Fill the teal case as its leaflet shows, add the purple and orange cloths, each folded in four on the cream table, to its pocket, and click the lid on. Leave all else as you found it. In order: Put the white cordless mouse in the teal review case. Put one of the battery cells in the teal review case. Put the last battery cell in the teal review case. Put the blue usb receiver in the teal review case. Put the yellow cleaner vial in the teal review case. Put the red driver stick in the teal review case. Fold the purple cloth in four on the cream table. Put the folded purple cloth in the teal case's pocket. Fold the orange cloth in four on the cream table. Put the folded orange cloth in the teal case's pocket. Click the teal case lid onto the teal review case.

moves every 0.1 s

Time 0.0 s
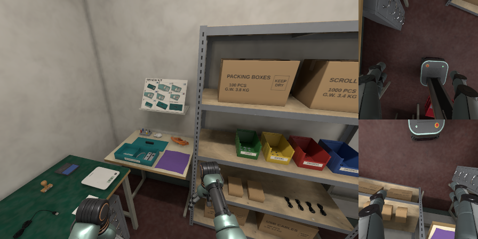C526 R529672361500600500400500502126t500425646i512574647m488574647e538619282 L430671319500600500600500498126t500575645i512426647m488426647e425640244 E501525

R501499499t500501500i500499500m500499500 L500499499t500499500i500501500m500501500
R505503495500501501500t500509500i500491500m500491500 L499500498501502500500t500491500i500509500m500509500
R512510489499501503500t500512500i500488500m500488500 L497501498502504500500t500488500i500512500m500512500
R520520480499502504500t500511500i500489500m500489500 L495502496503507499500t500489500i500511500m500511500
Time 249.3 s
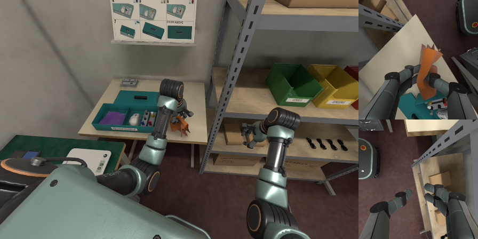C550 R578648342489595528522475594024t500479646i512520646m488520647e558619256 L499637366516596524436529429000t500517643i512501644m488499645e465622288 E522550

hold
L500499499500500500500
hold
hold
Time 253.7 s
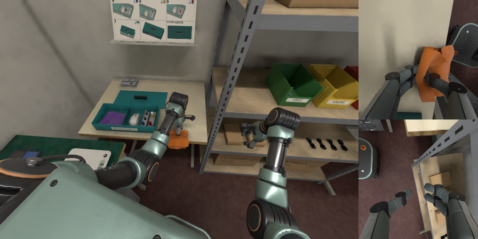C550 R578648342489595528522475594024t500479646i512520646m488520647e558619256 L496668368500600500492500400000t500517643i512501645m488501645e465619296 E522550

hold
hold
hold
hold
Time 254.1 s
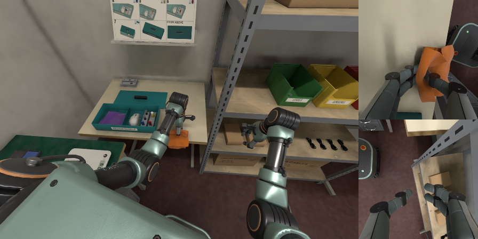C550 R578648342489595528522475594024t500479646i512520646m488520647e558619256 L496668368500600500492500400000t500517643i512501645m488501645e465619296 E522550

hold
L500500501
L500501503t500485494i500510493m500510494
L500501503t500498499i500492499m500492500
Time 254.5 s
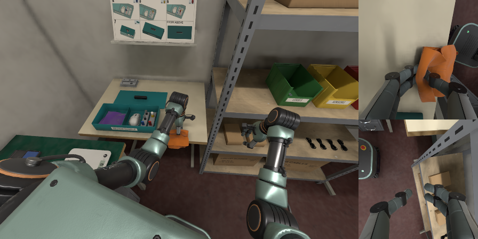C550 R578648342489595528522475594024t500479646i512520646m488520647e558619256 L496668369500600500492500400000t500517643i512501645m488501645e465618296 E522550

L500501502t500510502i500476501m500475502
L500500502t500515503i500474501m500473502
L500499502t500516503i500476501m500476501
L500500502t500513502i500488500m500488500
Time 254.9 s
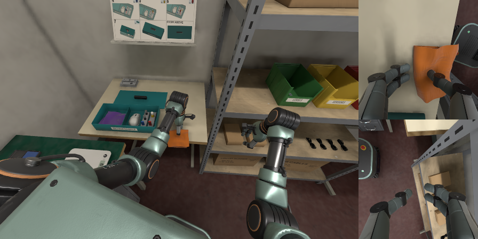C550 R578648342489595528522475594024t500479646i512520646m488520647e558619256 L497668370500600500492500400034t500527645i512476646m488475646e465617297 E522550

L500500502t500510501i500495500m500496500
L500501502t500508501
L500501501t500505501
L500501501
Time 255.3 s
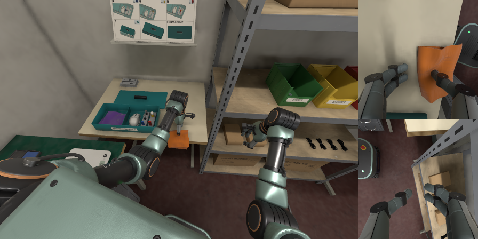C550 R578648342489595528522475594024t500479646i512520646m488520647e558619256 L497668372500600500492500400046t500534645i512471646m488471646e465616299 E522550

L500501501t500501501
L500502502t500500501
L500502502t500498501
L500502502t500497500
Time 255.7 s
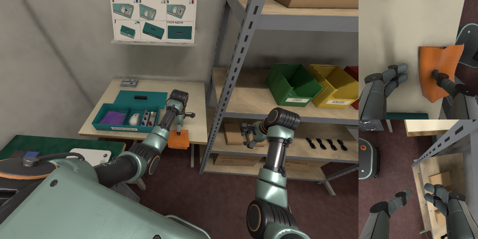C550 R578648342489595528522475594024t500479646i512520646m488520647e558619256 L497668373500600500491500400048t500537646i512471646m488471646e465616300 E522550

Lt500495500
Lt500493500
Lt500493500
Lt500492499
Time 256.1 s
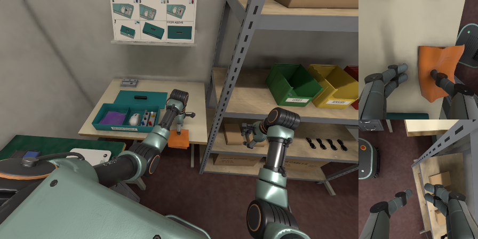C550 R578648342489595528522475594024t500479646i512520646m488520647e558619256 L497668373500600500491500400045t500533646i512471646m488471646e465615301 E522550

Lt500493499
Lt500494499
L499502500t500495499
Lt500495500
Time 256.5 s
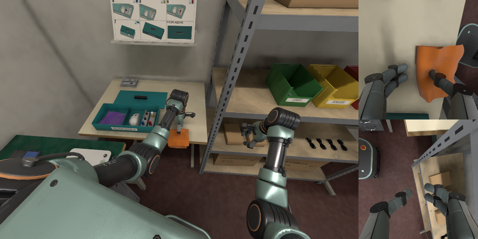C550 R578648342489595528522475594024t500479646i512520646m488520647e558619256 L497668373500600500491500400041t500530645i512471646m488471646e465615301 E522550

hold
hold
hold
Lt500498499
